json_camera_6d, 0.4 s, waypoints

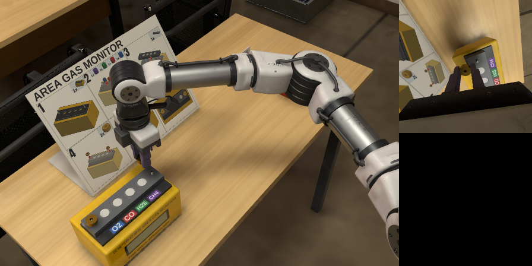R -130 56 1005, 2 68 73, 62 57 -55, 23. Base. Camera 925, -4 -68 -73
{"arm": {"position": [-0.130, 0.056, 1.005], "rotation": [0.787, -0.462, 0.409, 0.616, 0.565, -0.548], "gripper": 0.023}, "base": [0.000, 0.000, 0.000]}

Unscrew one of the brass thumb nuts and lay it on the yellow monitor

{"arm": {"position": [-0.138, 0.053, 1.011], "rotation": [0.966, 0.178, -0.189, -0.259, 0.708, -0.657], "gripper": 0.012}, "base": [0.000, 0.000, 0.000]}
